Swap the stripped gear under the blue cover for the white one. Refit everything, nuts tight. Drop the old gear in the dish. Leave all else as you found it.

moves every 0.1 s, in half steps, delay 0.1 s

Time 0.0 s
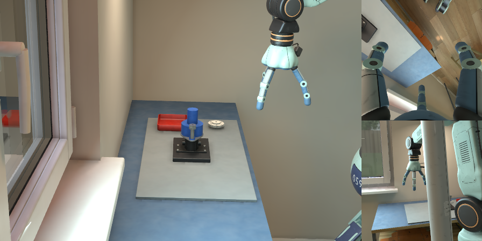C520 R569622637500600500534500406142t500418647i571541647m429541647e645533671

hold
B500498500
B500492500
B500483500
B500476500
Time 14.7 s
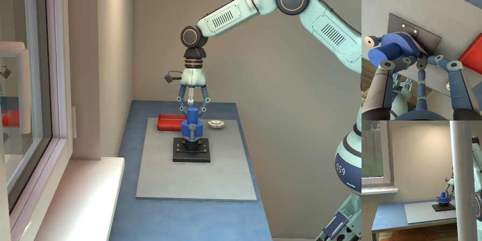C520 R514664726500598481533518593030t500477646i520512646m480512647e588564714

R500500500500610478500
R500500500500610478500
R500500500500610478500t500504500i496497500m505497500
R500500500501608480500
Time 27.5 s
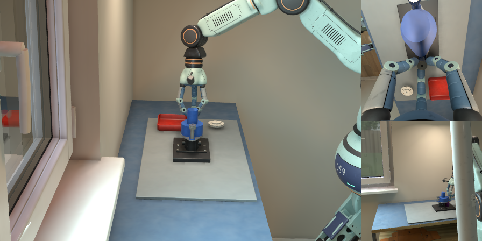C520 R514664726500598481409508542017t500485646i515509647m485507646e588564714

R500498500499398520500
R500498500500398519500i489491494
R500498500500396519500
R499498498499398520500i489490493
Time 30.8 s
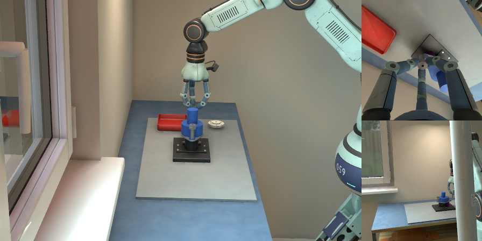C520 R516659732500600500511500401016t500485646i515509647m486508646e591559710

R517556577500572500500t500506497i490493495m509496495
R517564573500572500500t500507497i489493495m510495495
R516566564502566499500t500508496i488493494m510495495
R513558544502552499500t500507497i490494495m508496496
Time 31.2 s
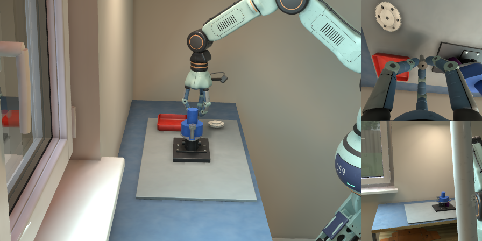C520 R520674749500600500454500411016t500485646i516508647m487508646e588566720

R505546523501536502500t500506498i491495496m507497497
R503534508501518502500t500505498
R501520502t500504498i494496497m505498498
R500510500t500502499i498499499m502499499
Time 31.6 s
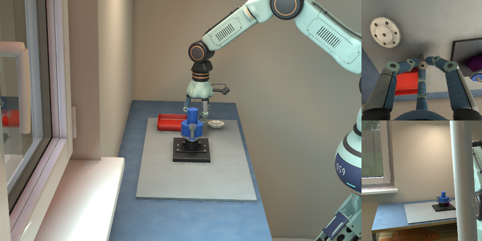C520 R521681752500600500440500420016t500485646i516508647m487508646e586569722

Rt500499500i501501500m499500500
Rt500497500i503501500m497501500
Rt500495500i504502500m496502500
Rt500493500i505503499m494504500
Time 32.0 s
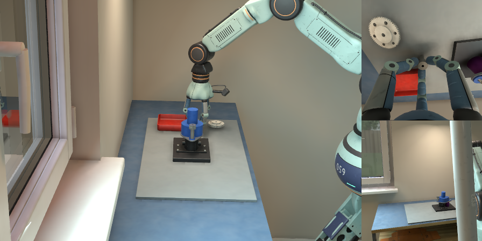C520 R521682752500600500440500420022t500482646i518510647m484509646e586569722

Ri502502499m496503500
Ri501501500m497502501
hold
R500494500
R500482500i499500500
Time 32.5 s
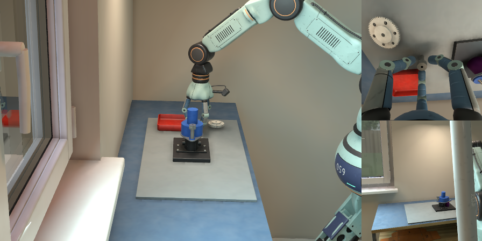C520 R521682752500600500440500420031t500477646i521512647m480512647e586569722

R498460494502506499500t500498500i501501500m499500500
R496430483503520498500
R495412463507534496500
R492412433510542493500
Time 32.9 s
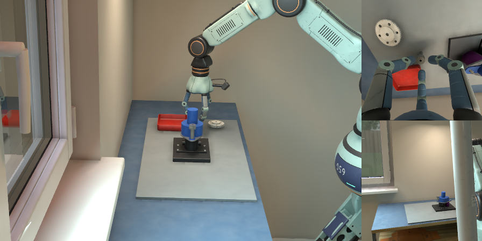C520 R520673751500600501435501424033t500475646i521512647m479512647e588565720

R488426410511546495500
R485440395511548495500
R488452391509546496500
R487454389511546498500
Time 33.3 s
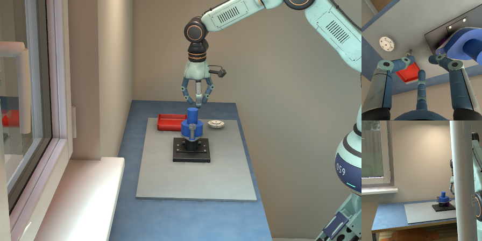C520 R518655730506599509412510454034t500475646i522513647m479512647e592558706

R487456389513546498500
R485460387513548498500
R485478397514548500500
R489508414514546500500
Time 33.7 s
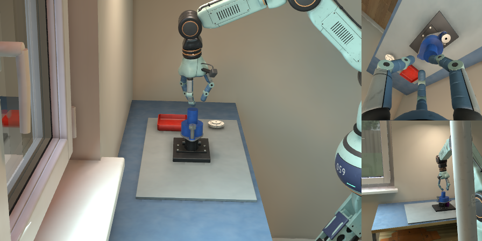C520 R515646706512598516402514488034t500475646i522513647m479512647e590560695

R492534441511538502500
R495544470508526502500
R498538489506516501500
R501522497
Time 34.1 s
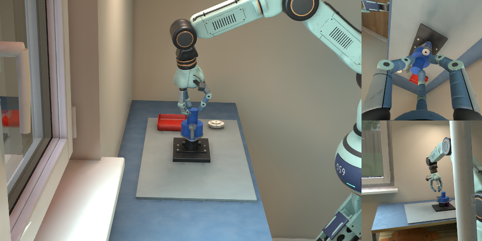C520 R514652696515597521402513512034t500475646i522513647m479512647e586565691

hold
hold
hold
R498516501
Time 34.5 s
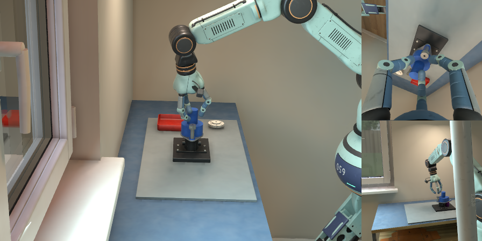C520 R514654695516596521402513515034t500475646i522513647m479512647e586566691

R498532501
R500538500
R500536500
R501528502m499500500
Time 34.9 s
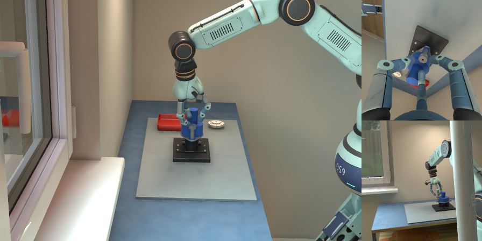C520 R513660696516596521402513515034t500475646i522513647m479512647e584568690

R501520502t500505500i494497500m504497500
R500510500t500511500i490494500m506496500
R500504500t500502500i497498499m503498499
Rt500505498i493496497m508495497
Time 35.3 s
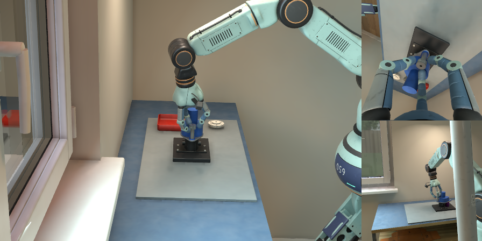C520 R514664696516596521402513515025t500480647i518510647m482511647e583570690

Rt500506497i491495495m510494495
Rt500504499i495497498m505497498
hold
R500498500500492500500t500505498i494496497m505497498
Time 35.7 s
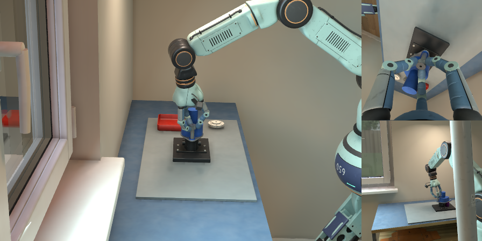C520 R514664696516596521402513515018t500482646i515508646m486508645e583570690

R502500499500452500500t500507497i491495496m508496497
R503500498500410500500t500508497m509495496
R506498498500388500500t500508496i490494495
R504498499499384498500t500509496i489493494m511494495
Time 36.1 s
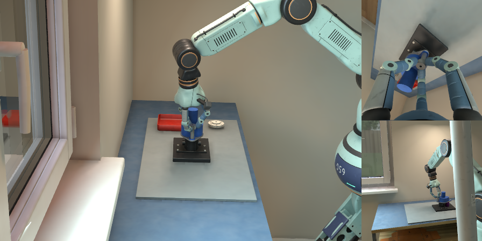C520 R514664695508597525403513481018t500482646i514508646m487507645e586566689

R506500501499382498500t500510495i487492493m512493493
R504498502500394500500t500508497i490494495m510495495
R502498503500432500500t500503499i496498498m503498498
R501498502500480500500t500499500i501501500m499501500
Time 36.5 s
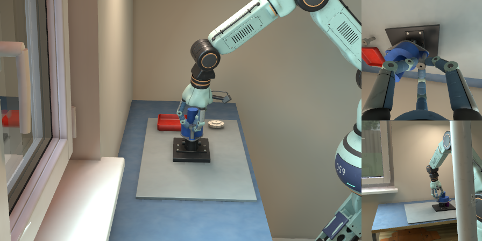C520 R514664695485597521455512412017t500483646i514509646m487508646e595556690

R497500499500544500500t500496500i503501500m497501500
R494500499500592500500t500496500i503501500m497501500
R494502499502614499500
R496502501502618499500t500503501i497498501m503498501
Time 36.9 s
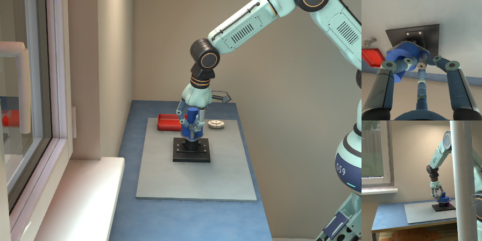C520 R514664696495597525424512436024t500479646i517510646m484509646e590561689

R496500501500616500500m503499501
R497500502500608500500t500504500i496498500m504498500
R498500501500568500500t500501500i498499499m501500500
R500502500500516500500t500505498i493496497m506495497
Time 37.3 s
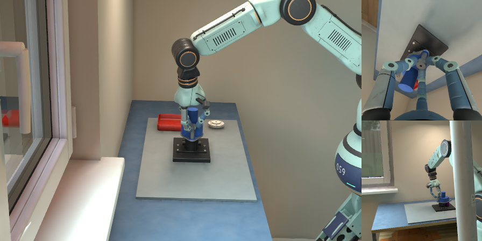C520 R514664696515597521401513511019t500481647i515509647m486509647e583569690

R502500499500456500500t500509496i488494494m511492494
R503500498500408500500t500512494i485492491m515490491
R506500498500388500500t500510495i489493493m512492493
R506498501500384500500t500511495i488491493m513492492
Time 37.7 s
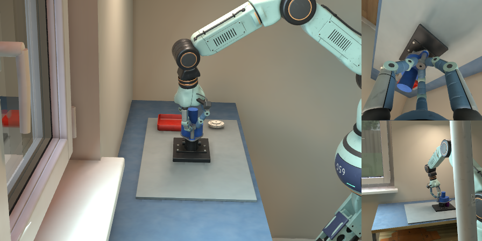C520 R514664695505597525405513470016t500483646i513509646m487507646e588563689

R506498501500384500500m514492492
R504498502500392500500t500508496i491492495m511493494
R502498503500432500500t500503499i497498498m504498498
R501498502500484500500t500499500i501501500m499500500
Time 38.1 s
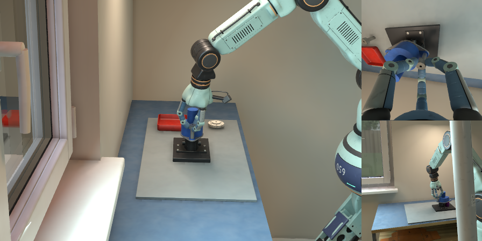C520 R514664695485597521456513411016t500483646i513509646m487508646e596555690

R497500499500546500500t500496500i502501500m497501500
R496500498500592500500t500495500i503502500m496501500
R494500499500614500500
R496500501500618500500t500504500i497497500m504498500
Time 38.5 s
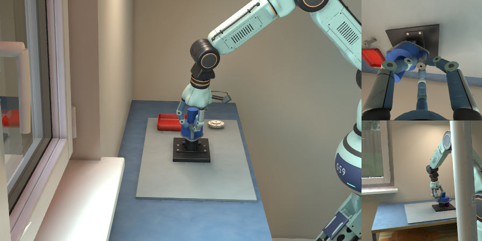C520 R514664695495597525424512436024t500479646i516511646m484509647e590561689

R497502502500616500500t500504500i497496500m504498500
R497502502500606500500t500504500m504498500
R498500501500568500500t500499500i499499499m501499499
R500500500500518500500t500505498i493498497m507495496
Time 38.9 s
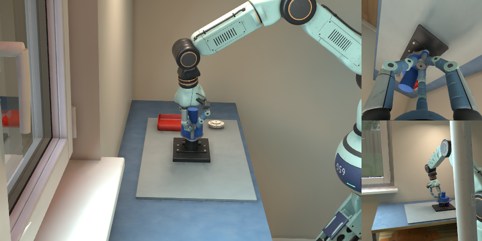C520 R514664696515597521401513510020t500481647i515508647m486509647e583569690

R502500499500456500500t500510496i487495494m512492493
R502500499500408500500t500512495i484493492m515490491
R504498499500388500500
R504498499500384500500t500511495
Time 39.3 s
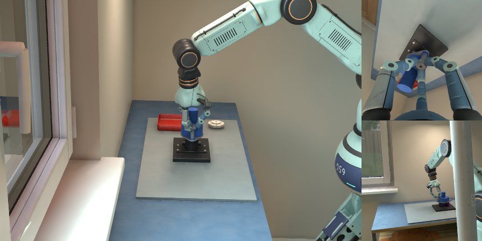C520 R514664695508597525403513481017t500482646i514508646m486507646e586566689

R504500502500384500500
R504498502500392500500t500508496i490495495m512494494
R501498502500430500500t500503499i496498498m504498498
R498498501500482500500t500499500i501500500m499501500
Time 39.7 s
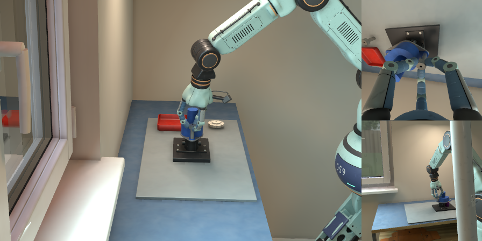C520 R514664695485597521455512412017t500483646i513509646m486507647e596555690

R497500499500544500500t500496500i503501500m497501500
R496500498500592500500t500495500i503502500m496502500
R494502499502612499500
R496502501502616499500t500504500i500500501m505499500
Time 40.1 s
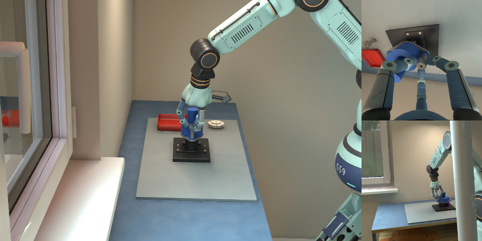C520 R514664695495597525424512437025t500478646i517510646m483509647e590561689

R497500502500616500500t500504500i501500500m505498500
R497500502500610500500t500504500m505498500
R498502501500566500500t500501500i498499499m502499499
R500502500500516500500t500504498i492495497m507496496
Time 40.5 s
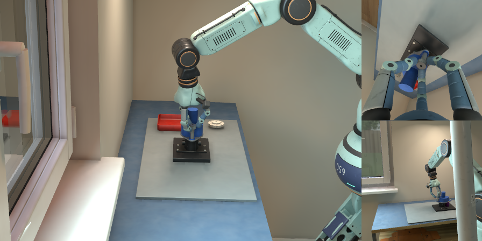C520 R514664696515597521401513511021t500481646i518510646m486509647e583569690

R502500499500456500500t500508496i487492494m511493493
R503498498500408500500i490494495m510493494
R505498497500388500500i492495496m509494495
R506498498500382500500t500508496i491494495m510493494
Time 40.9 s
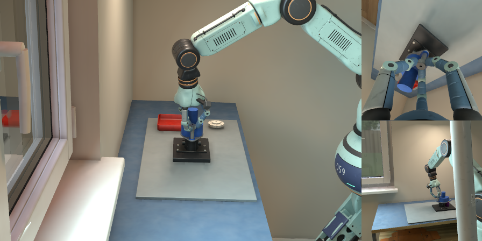C520 R514664696506597525405513471017t500483646i514509645m487508646e588563689

R506498501500382500500t500509496i490493494m512493493
R504498502500392500500t500510495i489492493m513492492
R504498502500432500500
R501498502500474500500
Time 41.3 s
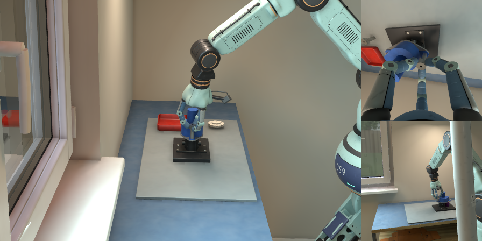C520 R514664695485597521455513411016t500483645i514509645m488508646e595556690

Rt500509496i489491494
hold
hold
Rt500505498i494495497m506495497
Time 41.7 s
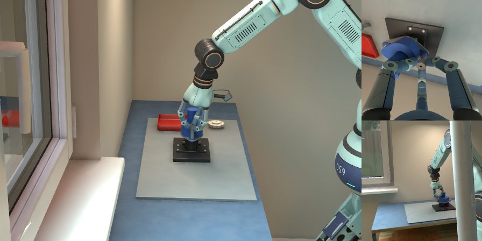C520 R514664695484597520460513409016t500483645i514509645m488508646e596555690

R500498500500508500500t500500499i499500500m500499500
R498498501500548500500t500498500i502501500m498501500
R497498499500592500500t500497500i503502500m497502500
R494500499500614500500
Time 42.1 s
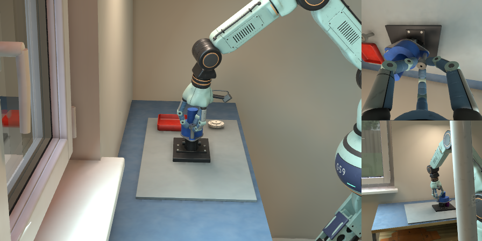C520 R514664696490597523440512421020t500481645i516510646m486510646e594557690

R496502501500618500500t500502501i497498501m499499500
R497502502500616500500i498498501m499499500
R497500502500610500500t500503501i497497501
R498500501500568500500t500500501i499499499
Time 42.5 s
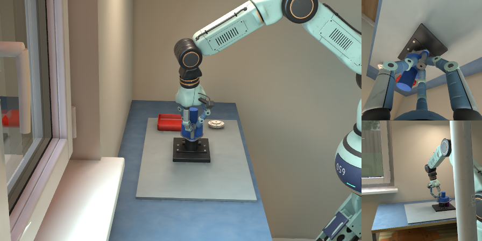C520 R514664696513597522401513504021t500482647i516509647m484509646e584568690

R498500501500518500500t500503498i495498497m504498498
R502500499500456500500t500507496i490496495m508495496
R503500498500408500500i491497496m507496497
R503500498500386500500i493497497
